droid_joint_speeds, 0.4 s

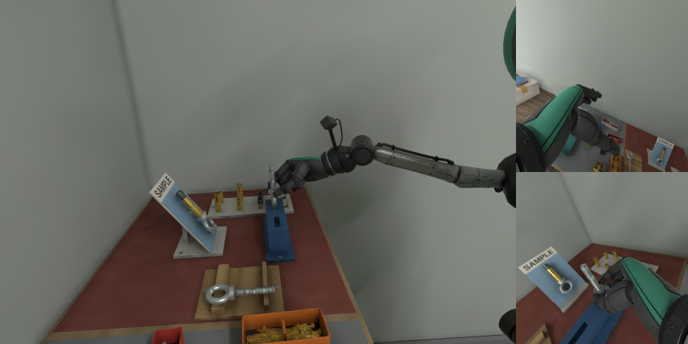R joints -15 13 28 119 14 -42 74, 463 -448 105, 78 28 -56, 35 -94 2, 9, tips 16 30 124, 16 63 125, 7 45 63, -10 43 56, -22 41 51. L joints 100 52 -38 131 71 -102 117, 393 118 569, 49 -63 -60, -82 -56 -8, 96, tips 15 12 123, 21 -106 124, 4 -106 125, -13 -107 122, -28 -104 102. Torso joints 308. Base. Camera 531 255 398, -4 -94 -33, -100 7 -7

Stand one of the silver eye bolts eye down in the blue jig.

[-0.04, 0.01, -0.05, -0.11, -0.04, 0.15, 0.04, 1.00, 0.000, 0.000, 0.000, 0.000, 0.000, 0.000, 0.000, 0.000, 0.000, 0.000, 0.000, 0.000, 0.000, 0.000, 0.000, -0.01, 0.00, 0.00, 0.00, 0.00, 0.00, 0.00, 0.00, 0.000, 0.000, 0.000, 0.000, 0.000, 0.000, 0.000, 0.000, 0.000, 0.000, 0.000, 0.000, 0.000, 0.000, 0.000, 0.001, 0.000, 0.000, 0.000]
